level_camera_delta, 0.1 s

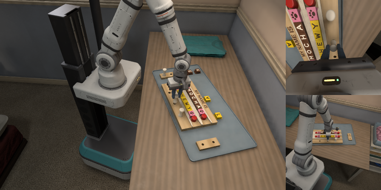R 187 735 718, 0 100 0, -97 0 -23, 24. Base. Camera 826, 0 71 70, 100 -1 0

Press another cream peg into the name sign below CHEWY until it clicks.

R499508500500500500489 B500500500
